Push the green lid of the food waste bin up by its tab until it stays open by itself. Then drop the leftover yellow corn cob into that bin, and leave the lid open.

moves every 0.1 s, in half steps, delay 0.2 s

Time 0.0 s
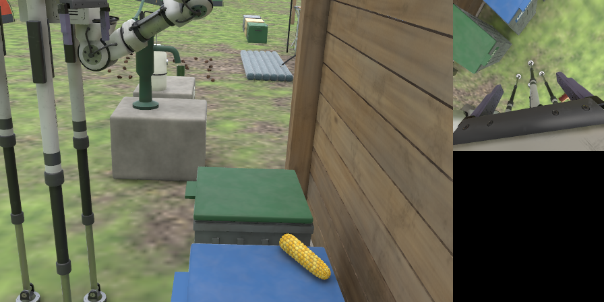C522 R415551556503600496443499418110e480525609

hold
R507508502
R517520504500500500495
R533538506
R550556508500500500483
R562570510497498499500e531544561
R572578512497494497467e527540580
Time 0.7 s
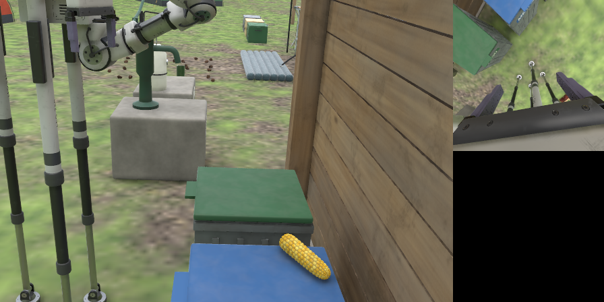C522 R421559557503600496443499418110e485532613

R574580514494490496500e521540586
R576582513493488494478e510524595
R578582512492484490500
R577580515489480489482
R576580517490478487500
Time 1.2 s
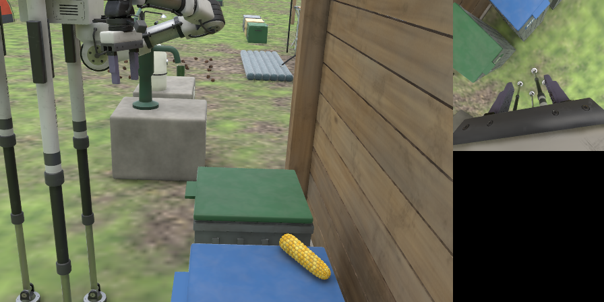C522 R442581561509599492451497413061e489541637

R576582519492476486482
R573582521494476485500
R570584524496476484483e495536547
R567588527498474484500e496534538
R561590530500474483492e497528529
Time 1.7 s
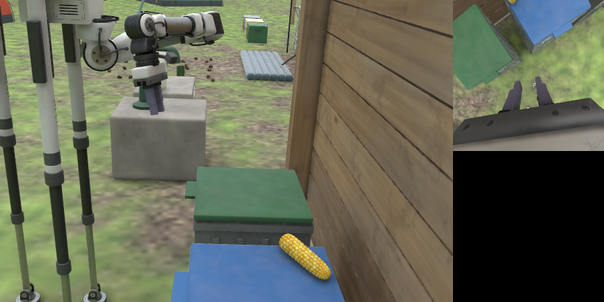C522 R462603566523597489471496404014e489551653

R554590534502474482500e498526522
R548594539504472483495
R540596542506470483500
R530598544508470482500
R521598548508470482500
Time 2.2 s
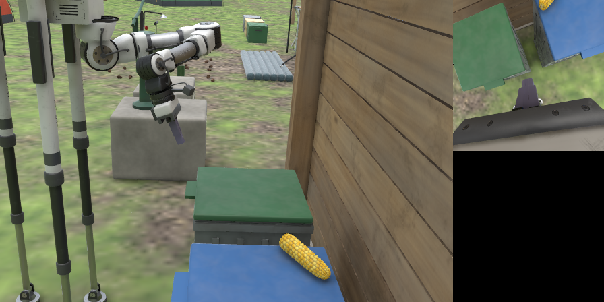C522 R476629576539592499496501400000e489559658

R512596551510470483500
R504596552513468484500
R497594553515468483500
R491590553517468483500
R485586553517468483500
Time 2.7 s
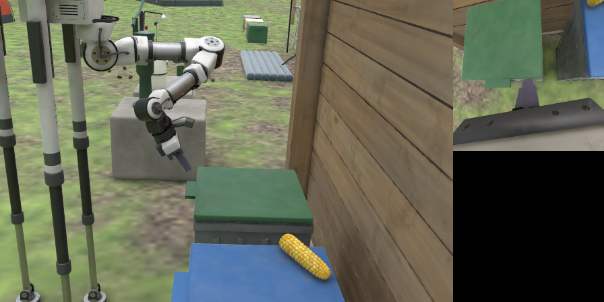C522 R478656590550584522525510404000e492574650

R480586553516470485500
R476588555516472485500
R472590554515474488500
R470590555513480490500
R469586551509486494500
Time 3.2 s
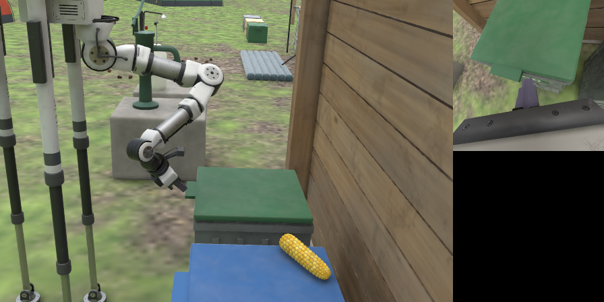C522 R473680605552571547552518416000e489596642

R471582546503492497500
R476566537502496499500
R482546526e480534514
R488526513e482526520
R495510504e490514513
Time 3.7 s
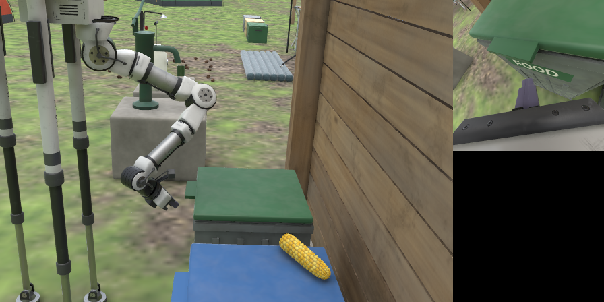C522 R466699616551567555558520421000e484610643

hold
hold
R503500501
R513502506e499496513
R528506510e498494522
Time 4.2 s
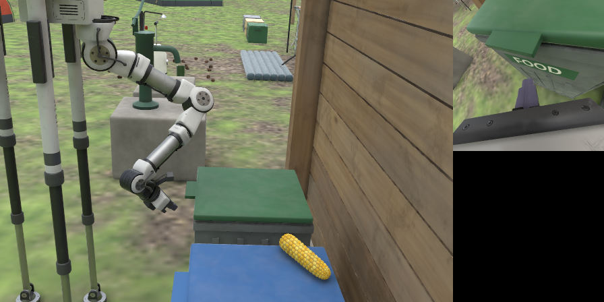C522 R466700617551567554558520421000e482612645

R541506516e500486528
R544504519e504480526
R539494517e506476521
R530484512
R517468506
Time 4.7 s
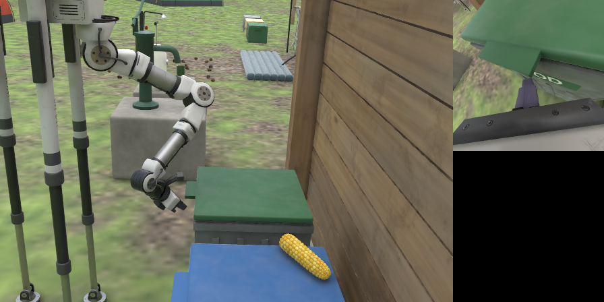C522 R475701621551567554558520421000e483608651

R505456502
R504440500499502498500
R507426502501504497500
R512410502501506497500
R518398502500508496500
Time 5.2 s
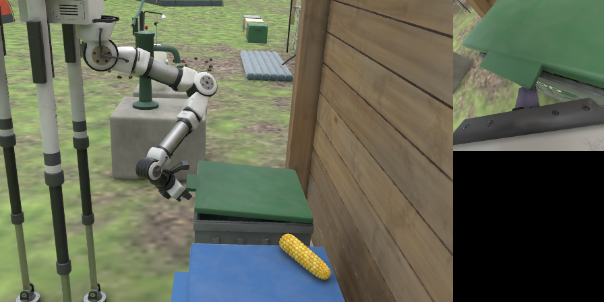C522 R478688622552567554557520420000e486598655

R522392502500510496500
R527394502500510496500
R533396502500510494500
R539398502499510492500
R546400501500506494500e493390516
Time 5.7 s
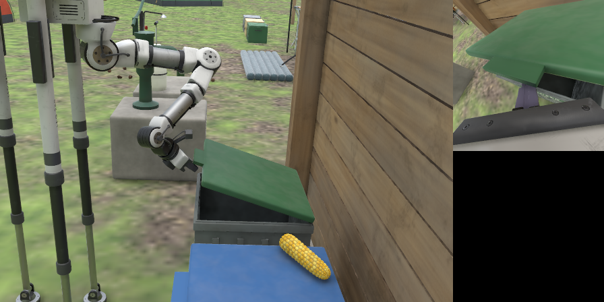C522 R484660622559565548550517415000e488577662

R549402500498504494500e487374510
R556404499498502494500e475382518
R560408500496498495500e464404529
R567414501496496495500e461434541
R572416502498498494500e462448539
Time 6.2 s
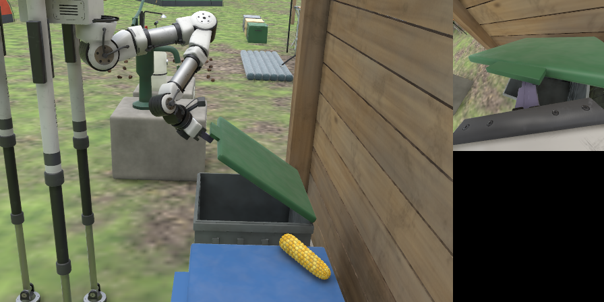C522 R498633622564563545549513414000e482547668

R576420502500500494500
R582424500499500492500
R586430500498500490500e476478520
R590434499498500490500e486506525
R592442500498502490500e494520522
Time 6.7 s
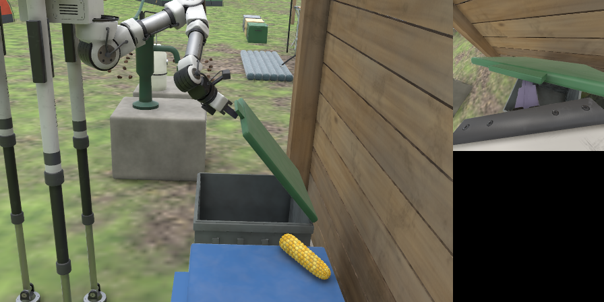C522 R520612622567559545550508414000e474536676

R597446500498502490500
R600452501498502490500
R601456501500502489500e512526497
R603464500500502489500e519536494
R605472499499502492500
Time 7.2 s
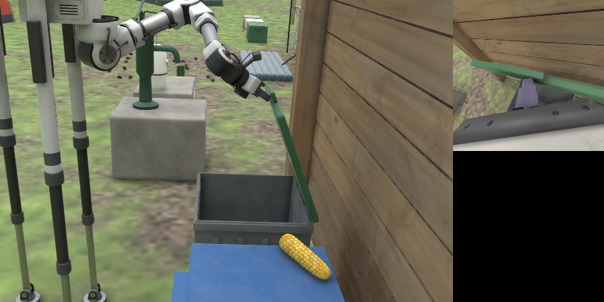C522 R546598622572554543550503413000e474540678

R603478500500502494500
R596486498500502494500
R584492499
R570498498
R556500499499502498500
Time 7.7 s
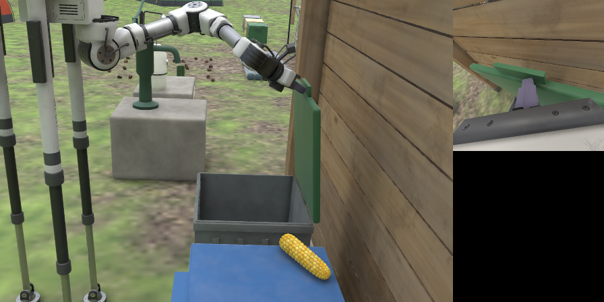C522 R573593623575551543549500413000e480545672

R545502499
R536502499
R527502498
hold
R504500499
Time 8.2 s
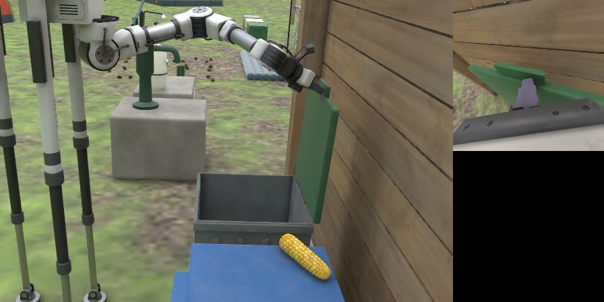C522 R584593623576550542549500413000e483548667

R500500500
hold
R497502499
R485504495
R470508490500504500500
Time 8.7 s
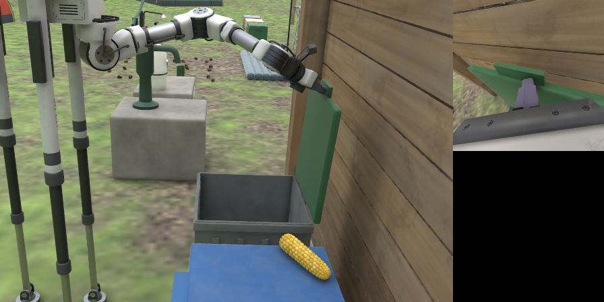C522 R585593622576550542548500412000e483548667

R453516478500510500500e488490518
R440528463501518502500
R440536453501528502500
R448542445501534502500
R457546442501536504500
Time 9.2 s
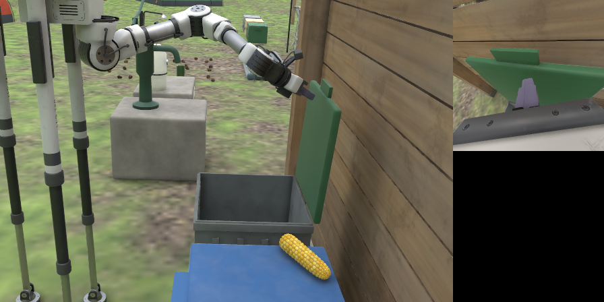C522 R572599615580550531536500407000e480547672

R465546439501538504510
R470548436501538504509e499516509
R472550434501536504523e503518503
R475550432499538503500e504522500
R478552433499538503537
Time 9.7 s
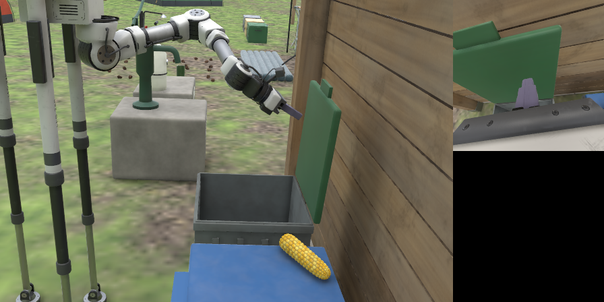C522 R562611598585553504503502400002e480551675

R481552435501538502500
R482552432501538504540
R485552431500538504529e511528489
R486552432499536503531e512526487
R487552434501536502500e513524480
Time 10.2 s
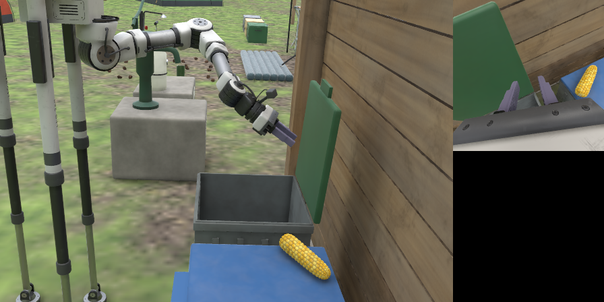C522 R557626580579555474468502405053e482559674

R487552434501538502511e513526480
R487554434501538504500e513532478
R487552434500538504500e513546480
R488556436500538504500e511554478
R491552435501538502500e512546471
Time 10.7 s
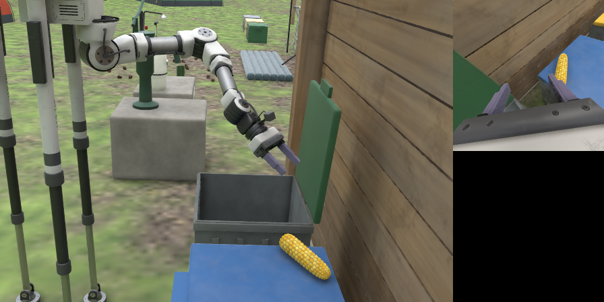C522 R553641562564557449437501422079e486569668

R488562432501536502500e515550457
R491562428501532502500e517542446
R492564430501524502500e514548443
R495560438501512502500e510550444
R497546454500504500500e505542457
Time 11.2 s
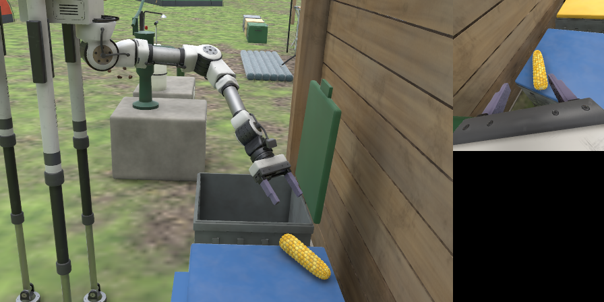C522 R551657543545559433417501445079e490581656

R499530470
R499516486500500500500
hold
hold
hold
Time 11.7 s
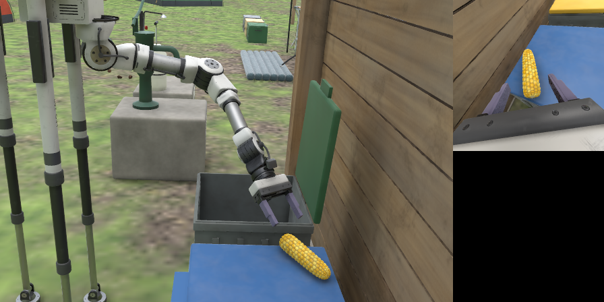C522 R550664536543559432415500447079e490588648

hold
hold
R501498502
hold
hold
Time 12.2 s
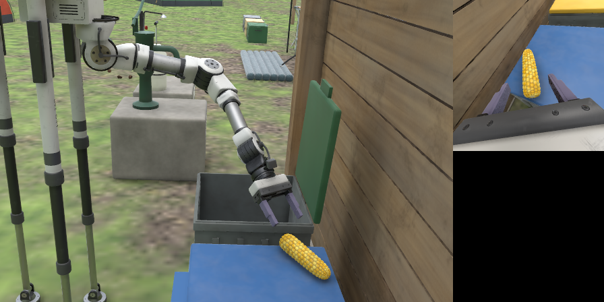C522 R550664536543559432416500446079e490588649

hold
R505510491
R512522482
R517538472501500502500
R522548463
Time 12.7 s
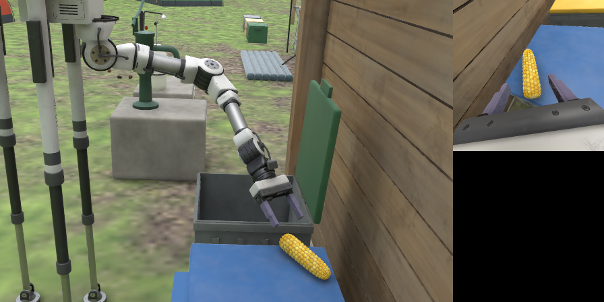C522 R551666534543559432416500446079e491589646

R521552461503502501500
R521550466
R519542473
R513536480500498500493
R510530483
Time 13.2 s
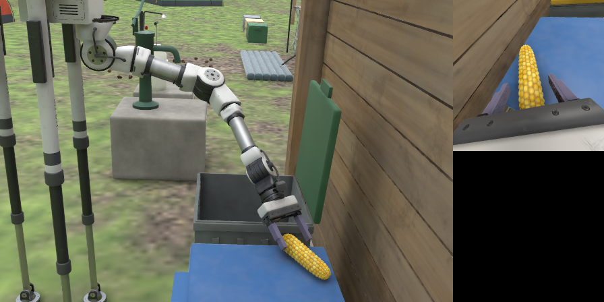C522 R557679525542560432415500447079e491594629

R507524486
hold
R502504499500500500493
hold
R500500500500500500493
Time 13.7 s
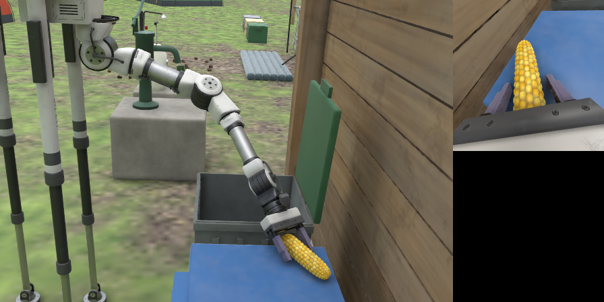C522 R559684522543560432415500447065e490597622

hold
R500500500500500500493
hold
R500500500500500500493
hold
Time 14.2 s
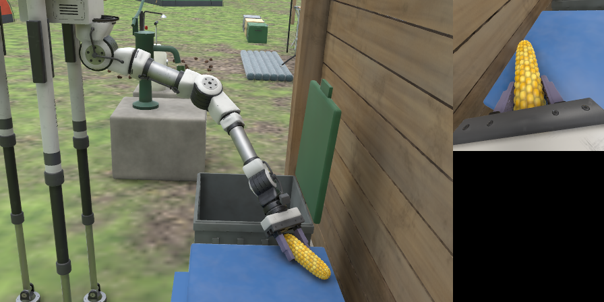C522 R559684522543560432415500447051e490597622

hold
hold
R500498500500500500493
R500486504500500500504
R496470512
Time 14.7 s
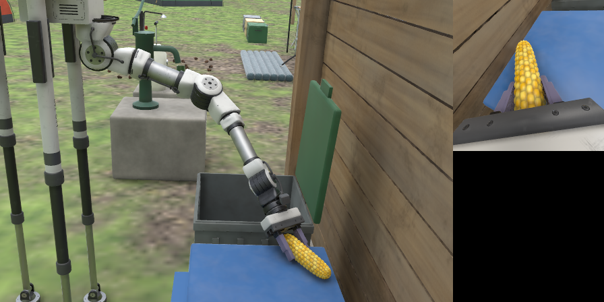C522 R559684522542560432415500447048e490597622

R491452532
R485442553
R481444576500498500500
R476454591499496498500
R473464601497494499500
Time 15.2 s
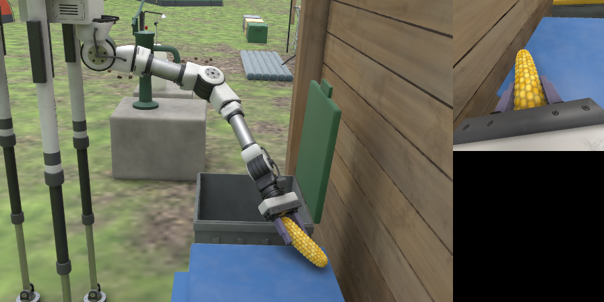C522 R556672533543561433416500446048e491591640

R472474604497494499500
R471484606498494501500
R471490606500494500500
R470498609500492500500
R470504609497492499500e429526593
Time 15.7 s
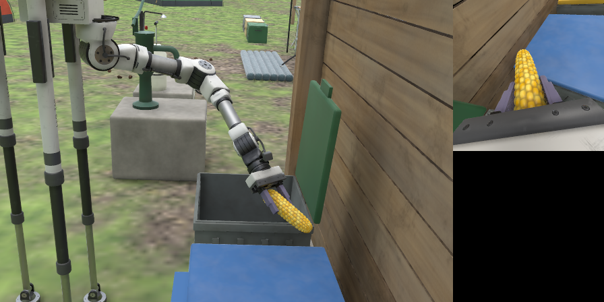C522 R548666561548559435419500441048e480593671

R471510606497494499500e426522585
R471514606498494501500e423518578
R471520606500494500500e426512568
R472524604499492498500
R473532601499492498500
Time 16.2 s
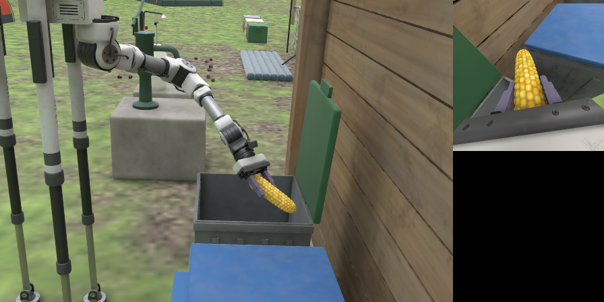C522 R540669590552559438423500436048e461598693

R473538601498492501500
R474546596498494501500
R476552591500494500500
R479558582
R482558568500498500500
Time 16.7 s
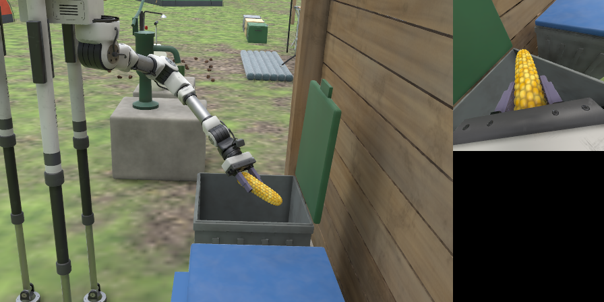C522 R533680616556558441428500431048e444598704

R487548548
R492536529
R497520514
R500506504
hold
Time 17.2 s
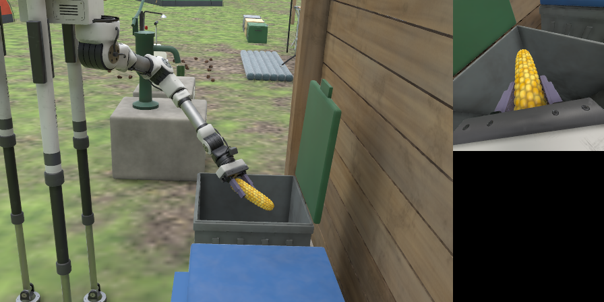C522 R530691628557558441428500430048e442599705

hold
R500498500
R500498500499500498540
hold
R500500500
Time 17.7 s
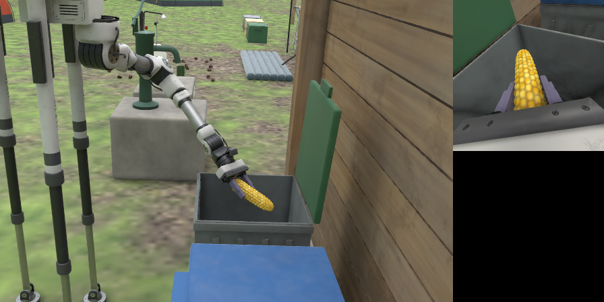C522 R530691628557557441428500430048e442599705

hold
hold
hold
hold
hold
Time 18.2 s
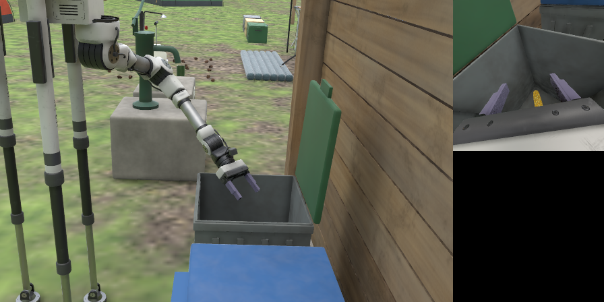C522 R530691628557557441428500430088e441600705

R498498501
R496486501
R495470504
R493448509
R486428514
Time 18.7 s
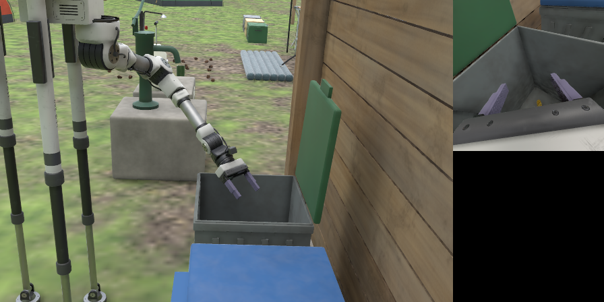C522 R529688628557557441428500430088e440597706

R480412521
R475406525
R472412526
R472422526
R478440521
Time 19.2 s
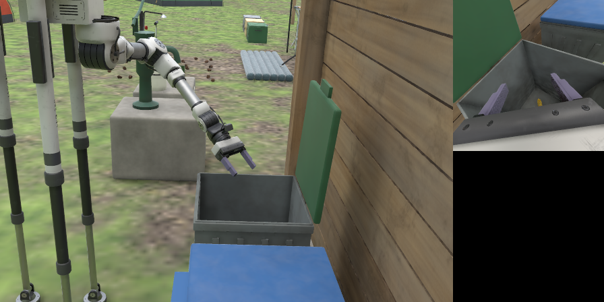C522 R524666634558557442429500430088e434578714

R484460515
R492480507
hold
hold
hold
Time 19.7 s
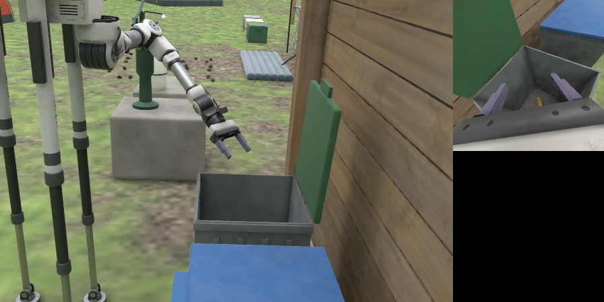C522 R520656638558557441429500430088e430566715

hold
hold
hold
R499502498
hold
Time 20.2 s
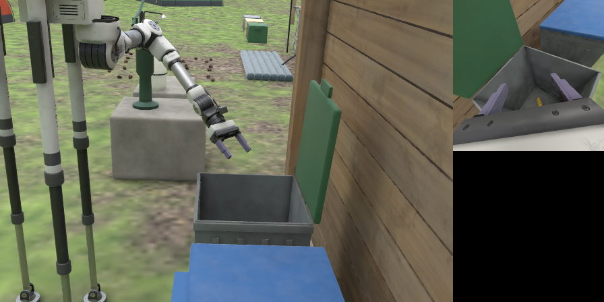C522 R520656638557557441428500430088e430566715

R500500500
hold
hold
hold
hold
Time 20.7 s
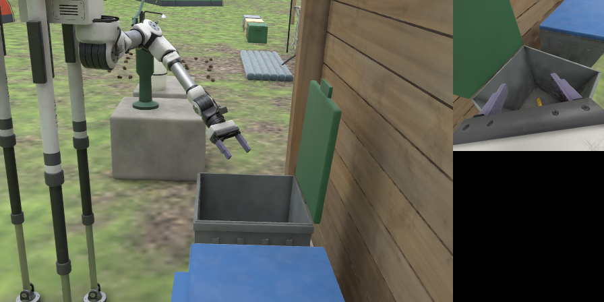C522 R520656638557557441428500430088e430566715

hold
hold
hold
hold
hold
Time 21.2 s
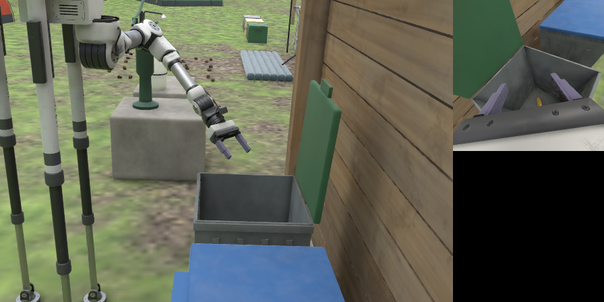C522 R520656638557557441428500430088e430566715

hold
hold
hold
hold
hold
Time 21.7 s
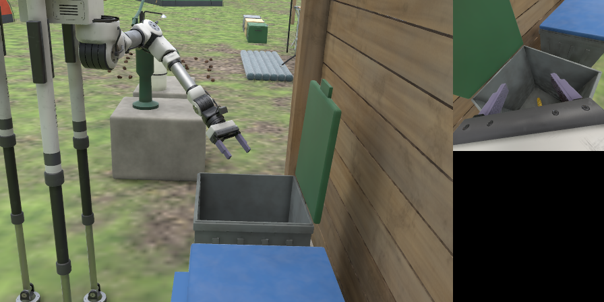C522 R520656638557557441428500430088e430566715

done
